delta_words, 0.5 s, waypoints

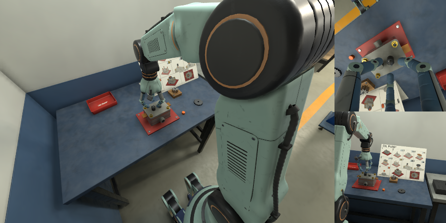R -70 429 425, -1 100 -1, -89 -1 45, 40, tips 0 -28 147, 24 14 147, -25 14 147. Camera 554, 0 76 65, 100 0 0

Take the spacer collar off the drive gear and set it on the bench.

R down 28 tipaway 0 close 6t500503500i498499500m503499500
